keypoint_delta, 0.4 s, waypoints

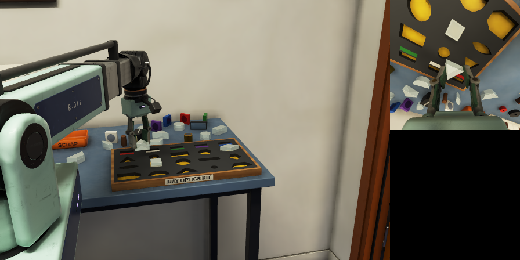R -170 390 1036, 1 100 0, -72 1 -70, 36. Base. Camera 462, -1 33 94, 100 2 0

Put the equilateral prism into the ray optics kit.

R461513473492500492504499508 B500500500
